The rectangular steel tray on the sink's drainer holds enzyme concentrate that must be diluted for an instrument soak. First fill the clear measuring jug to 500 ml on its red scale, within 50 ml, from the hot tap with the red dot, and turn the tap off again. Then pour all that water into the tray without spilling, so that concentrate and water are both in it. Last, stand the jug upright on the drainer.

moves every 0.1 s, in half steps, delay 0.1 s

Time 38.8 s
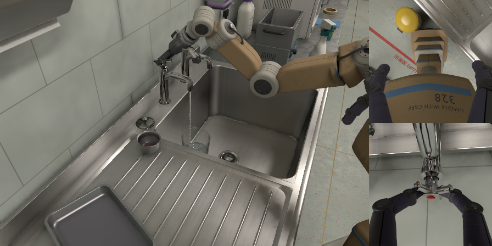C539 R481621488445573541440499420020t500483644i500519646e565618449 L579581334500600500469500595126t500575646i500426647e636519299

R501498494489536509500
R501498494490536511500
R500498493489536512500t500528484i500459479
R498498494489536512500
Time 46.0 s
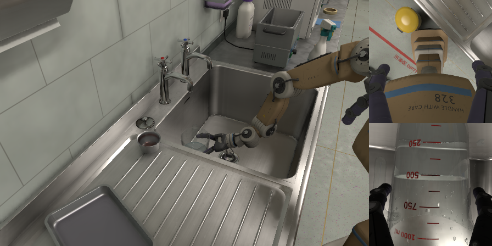C539 R511714474413543523474500403126t500431647i500577645e588631461 L579581334500600500469500595126t500575646i500426647e636519299

Rt500503499i500499500
Rt500503500
hold
Rt500502500
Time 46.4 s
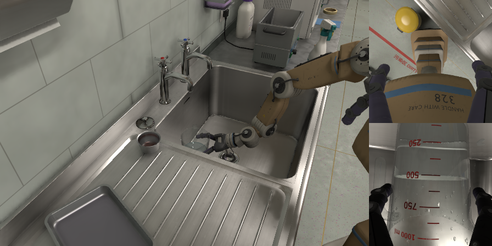C539 R511714474413543523474500403126t500434646i500576645e588631461 L579581334500600500469500595126t500575646i500426647e636519299

hold
Rt500500501i500494502
Rt500511503i500478506
Rt500524503i500458507
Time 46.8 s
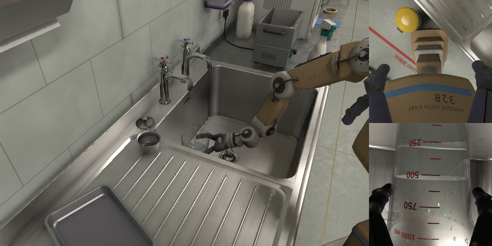C539 R511714474413543523474500403122t500435647i500574646e588631461 L579581334500600500469500595126t500575646i500426647e636519299

Rt500533501i500446503
Rt500533500i500451502
Rt500537498i500452501
hold
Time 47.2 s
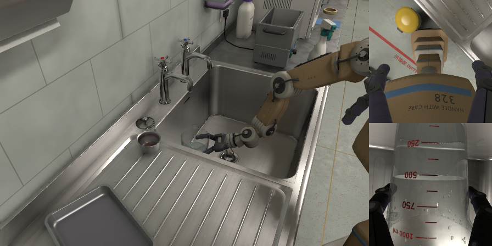C539 R511714474413543523474500403109t500438648i500563648e588631461 L579581334500600500469500595126t500575646i500426647e636519299

Rt500535499
hold
R502494499
R502488499
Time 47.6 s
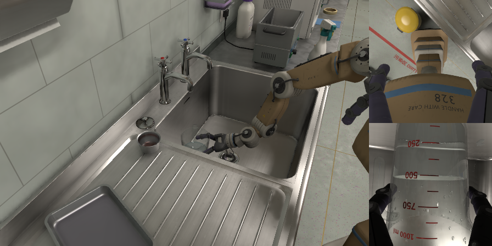C539 R511714474413543523474500403109t500438647i500563648e588631461 L579581334500600500469500595126t500575646i500426647e636519299

R502482499e490486507
R501472497e487478513
R501468497
R502468499
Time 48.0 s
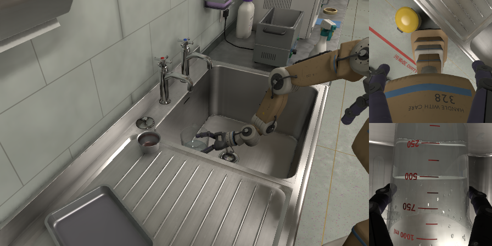C539 R510711474413543523474500403109t500438647i500563648e586628463 L579581334500600500469500595126t500575646i500426647e636519299

R503474498
R503484498
hold
hold
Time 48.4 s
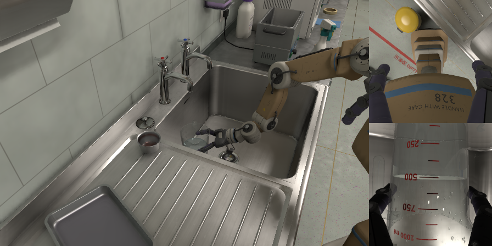C539 R511708473413543523474500403109t500438647i500563648e586624466 L579581334500600500469500595126t500575646i500426647e636519298

R507488500
R513482501t500536499i500454501
R518474502501502502500
R524468504
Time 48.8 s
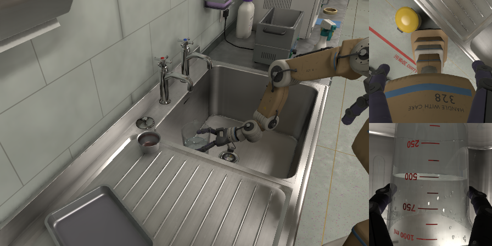C539 R512706474413542524474500403109t500438647i500563648e586623467 L579581334500600500469500595126t500575646i500426647e636519298

R531460504500502500500
R537452505
R540444503
R540436500
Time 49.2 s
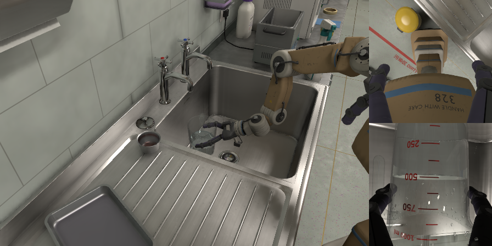C539 R519698475413543525472500404109t500438647i500563648e588617472 L579581334500600500469500595126t500575646i500426647e636519298

R535430491501496502500
R531424485501494502500
R524424477500492500500
R516422470500490500500
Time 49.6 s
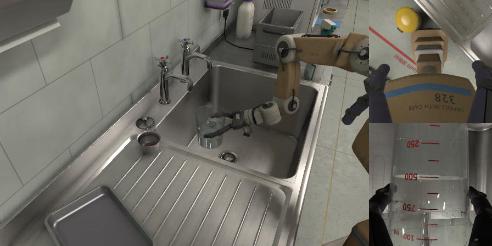C539 R526684473413543523475501403109t500438647i500563648e592606479 L579581334500600500469500595126t500575646i500426647e636519298

R507420460499486503500i500455502
R498424453499484503500
R489422447499482503500
R485420441501480502500
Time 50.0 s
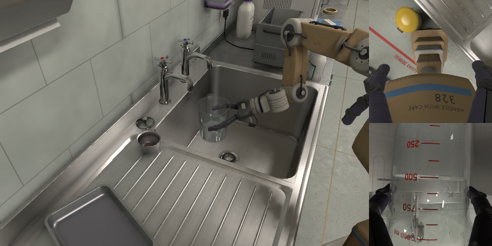C539 R527668465411543515484501401109t500438647i500563648e595595483 L579581334500600500469500595126t500575646i500426647e636519298

R482420440500480500500
R482424440498480501500
R482424440498480501500
R482426440500480500500e535456506
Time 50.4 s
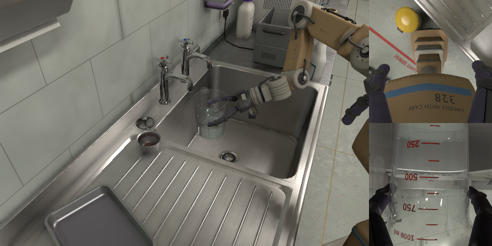C539 R522652452410543501498500400109t500438647i500563648e600583485 L579581334500600500469500595126t500575646i500426647e636519299

R477430439501482502500e525470502
R472434439501484502500
R468444440500486500500
R462448439500488500500
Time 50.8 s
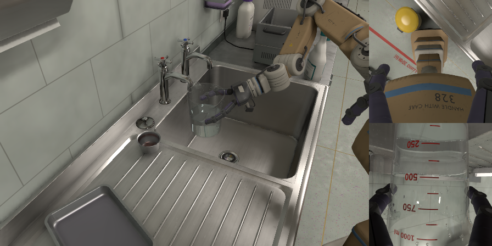C539 R516638438410543491511501401109t500438647i500563648e605576486 L579581334500600500469500595126t500575646i500426647e636520299

R457456437501490502500
R451462439501492502500
R446470440
R441474438501498502500
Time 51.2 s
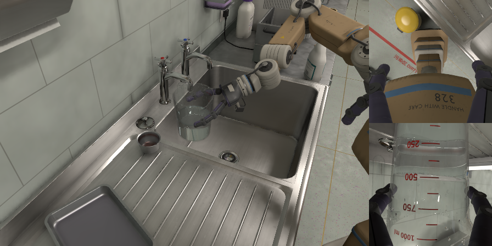C539 R505630425411542485517502401109t500438647i500563648e598581485 L579581334500600500469500595126t500575646i500426647e636520299

R436478435504500502500t500537500i500456502e414558456
R434484436e415552446
R433484434e420546440
R434486436503500501500e427540436
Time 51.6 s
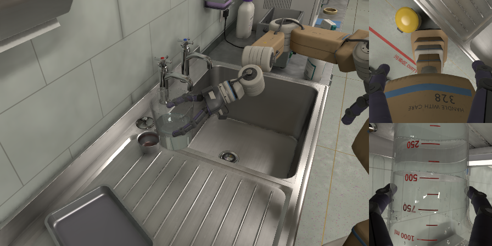C539 R490628411410542486517503402109t500438647i500563648e580593476 L579581334500600500469500595126t500575646i500426647e636519299

R434482436504502502500e431530431
R435484437e440522430
R437486436e447516430
R437484436502500503500e452512426
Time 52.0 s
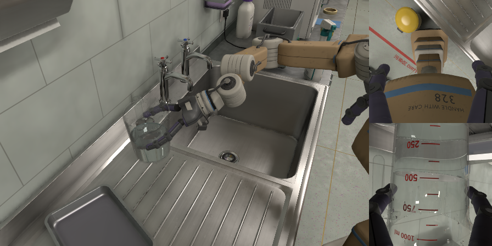C539 R474626397410542487516505401109t500438647i500563648e565601460 L579581334500600500469500595126t500575646i500426647e636519299

R435484437e455504424
R436484439504502502500e457494420
R440484441
R446484447502500503500
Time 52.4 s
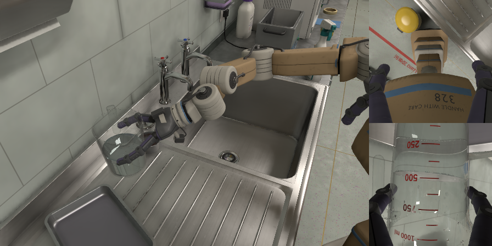C539 R459624383410541489515507401109t500438647i500563648e555601443 L579581334500600500469500595126t500575646i500426647e636519299

R453486454502500503500
R459488460
R469488468502500503500
R476486475
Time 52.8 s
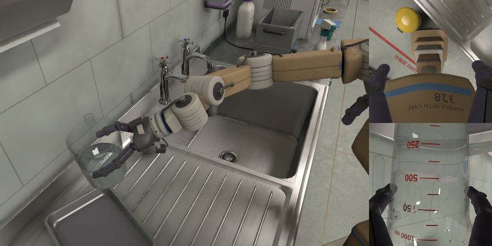C539 R448622373409541489515507401109t500438647i500563648e550599427 L579581334500600500469500595126t500575646i500426647e636519299

R483488485
R491490489i500457502
R497494495
hold
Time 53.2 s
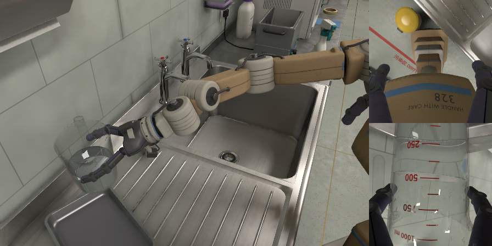C539 R444622369409540489515508401109t500439647i500564648e549597420 L579581334500600500469500595126t500575646i500426647e636519299

hold
hold
hold
R506492498
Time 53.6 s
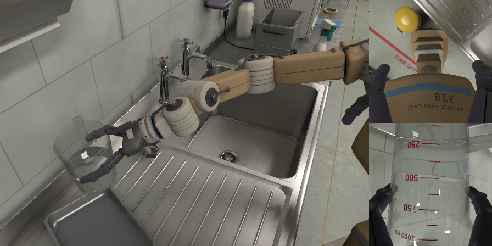C539 R444622369409540489515508401109t500439647i500564648e548597420 L579581334500600500469500595126t500575646i500426647e636519299

hold
hold
hold
R506494498504500502500
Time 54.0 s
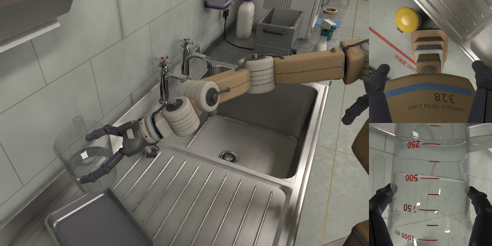C539 R444622369409540489515508401109t500439647i500564648e548597420 L579581334500600500469500595126t500575646i500426647e636519299

R507494500507500503500
R506494501512500504500
R504494499516500506500
R504494499521500510500
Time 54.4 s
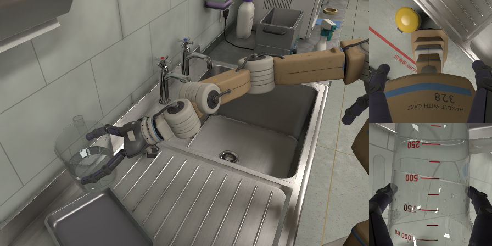C539 R444622369408538492515515402109t500439647i500564648e548597420 L579581334500600500469500595126t500575646i500426647e636519299

R504494499525500512500
R506494498528500513500
R508498497530500514500
R506500498530500514500
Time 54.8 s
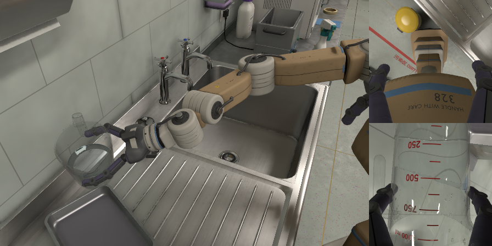C539 R444622369405531499513535407109t500440647i500565647e548596418 L579581334500600500469500595126t500575646i500426647e636519299

R505502497530500514500
R506506494529500515500
R507508496525500512500
R507508496524500511500
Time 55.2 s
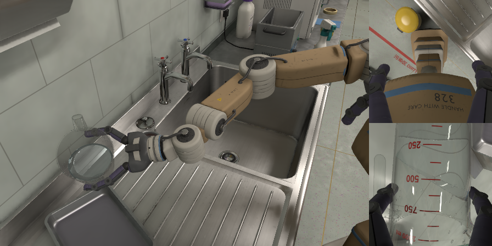C539 R445624369402520504508555417109t500440647i500565647e548596415 L579581334500600500469500595126t500575646i500426647e636519299

R507508496523500509500
R505508497520502508500
R507508496518500510500
R507506496517500508500
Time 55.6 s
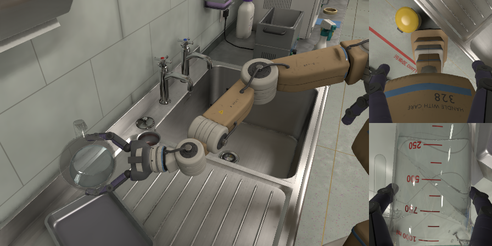C539 R445627368401513507503568427109t500441647i500566647e549597411 L579581334500600500469500595126t500575646i500426647e636519299

R505504497513500506500
R506502498512500507500
R508500497510500505500t500536499
R507498496510500505500
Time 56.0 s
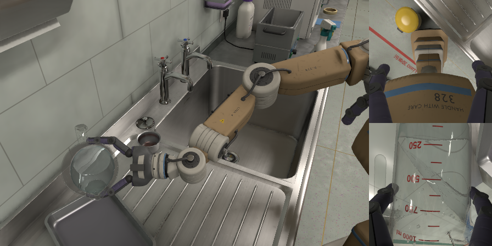C539 R445629368401507508500575434109t500441647i500566647e549599408 L579581334500600500469500595126t500575646i500426647e636519299

R505496497510500505500
R505496497509500503500
R505496497509500503500
R506496498510500505500
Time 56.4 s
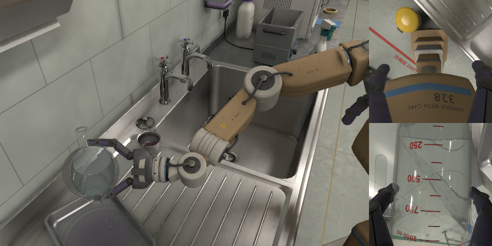C539 R445629367400504508498579439109t500441648i500567647e549600406 L579581334500600500469500595126t500575646i500426647e636519299

R506494498509500503500
R507494496508500505500
R507494496508500505500
R505494497509500503500
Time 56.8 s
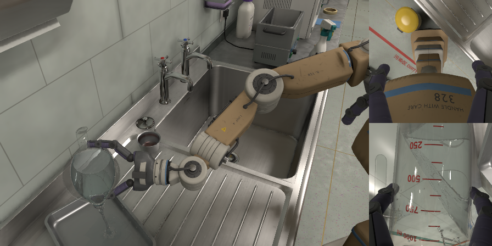C539 R446630366400500508496583444109t500441648i500567647e550600404 L579581334500600500469500595126t500575646i500426647e636519299

R504492499510500505500
R508492497510500505500
R507490496508500505500
R507490496508500505500
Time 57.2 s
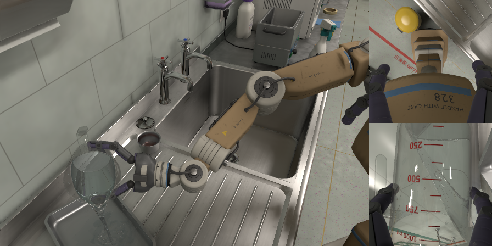C539 R446630366400497508493586450109t500441648i500567647e550601403 L579581334500600500469500595126t500575646i500426647e636519299

R507492496509500503500
R505492497508500505500
R505490497508500505500
R507492496509500503500
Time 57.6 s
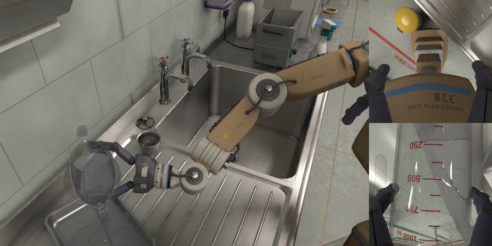C539 R446629365401493508490589455109t500441648i500567647e551602401 L579581334500600500469500595126t500575646i500426647e636519299

R507490496509500503500
R508492497508500505500
R506490498508500505500
R505492497509500503500
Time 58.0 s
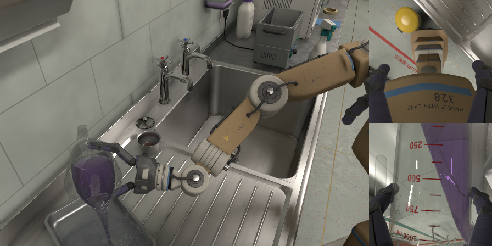C539 R447628364401490507488591460109t500441648i500567647e551602400 L579581334500600500469500595126t500575646i500426647e636519299

R507490496509500503500
R508492495508500505500
R507490496508500505500
R507492496509500503500
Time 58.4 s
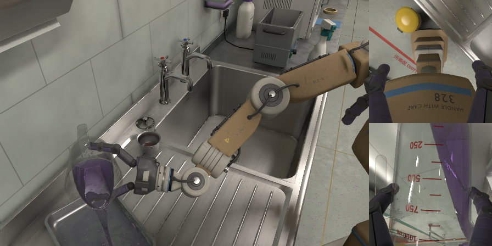C539 R447628364401487507486593466109t500441648i500567647e552602398 L579581334500600500469500595126t500575646i500426647e636519299

R507490496508500505500
R507492496508500505500
R508492495509500503500
R509492492509500503500
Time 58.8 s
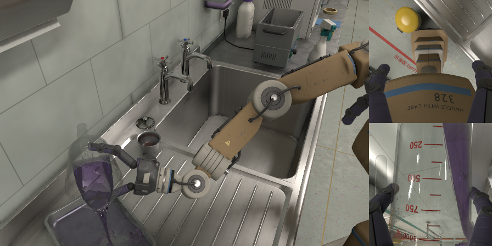C539 R447627363401484506483594472109t500441648i500567647e552603397 L579581334500600500469500595126t500575646i500426647e636519299

R509490492510500505500
R509490492510500505500
R509490492508500505500
R509490492508500505500
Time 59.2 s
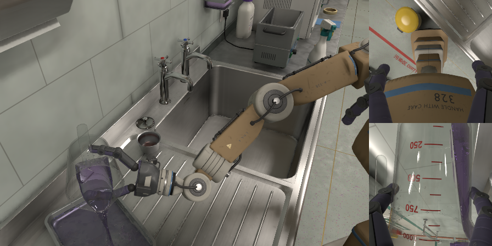C539 R448626361402480504480596478109t500441648i500567647e553604395 L579581334500600500469500595126t500575646i500426647e636519299

R511490491510500505500
R510490489510500505500
R510488489510500505500
R511488488513500506500
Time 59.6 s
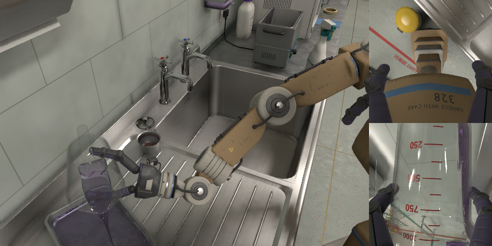C539 R449625359403477503476596485109t500441648i500567647e554605393 L579581334500600500469500595126t500575646i500426647e636519299

R512486485513500506500
R511488488512500504500
R511486488510500505500
R510488489509500506500
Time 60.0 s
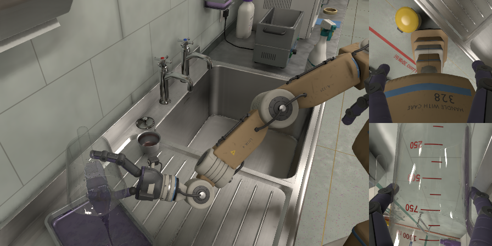C539 R450623356404473501473596494109t500441648i500567647e554605391 L579581334500600500469500595126t500575646i500426647e636519299

R509490492508500505500
R508490495506500501500
R508492497503500501500
hold
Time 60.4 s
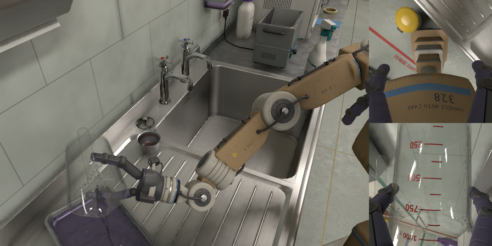C539 R451622354404471499471596499109t500441648i500567647e555605390 L579581334500600500469500595126t500575646i500426647e636519299

R506494501501500502500e504514499
Re504514499
hold
hold
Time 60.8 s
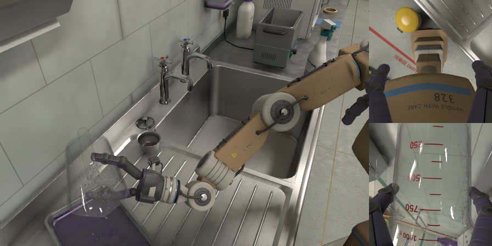C539 R451622354405470499470595499109t500441648i500567647e555606390 L579581334500600500469500595126t500575646i500426647e636519299

hold
hold
hold
R507494500
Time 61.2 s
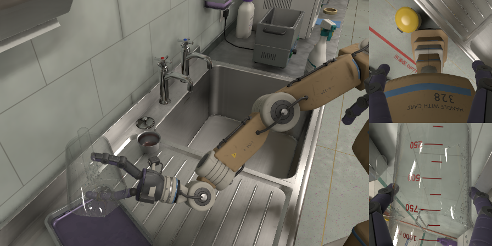C539 R451622354405470499470595499109t500441648i500567647e555606390 L579581334500600500469500595126t500575646i500426647e636519299

hold
hold
hold
hold
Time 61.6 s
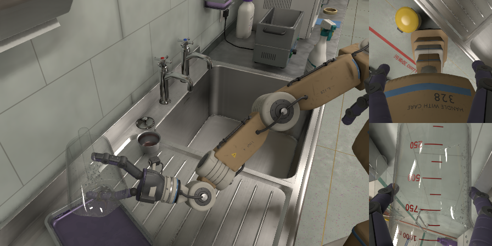C539 R451622354405470499470595499109t500441648i500567647e555606390 L579581334500600500469500595126t500575646i500426647e636519299

hold
hold
hold
hold
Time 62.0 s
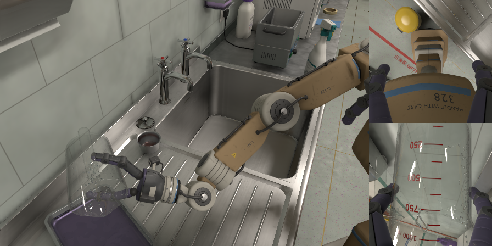C539 R451622354405470499470595499109t500441648i500567647e555606390 L579581334500600500469500595126t500575646i500426647e636519299

hold
hold
hold
hold
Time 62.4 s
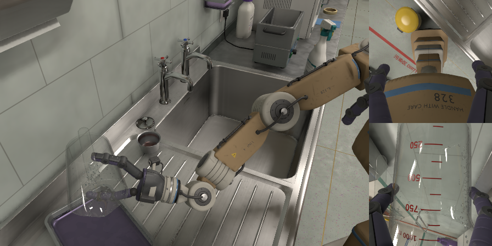C539 R451622354405470499470595499109t500441648i500567647e555606390 L579581334500600500469500595126t500575646i500426647e636519299

hold
hold
hold
hold
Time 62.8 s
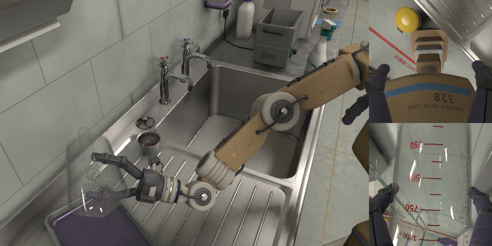C539 R451622354405470499470595499109t500441648i500567647e555606390 L579581334500600500469500595126t500575646i500426647e636519299

hold
hold
hold
Rt500534499i500453503
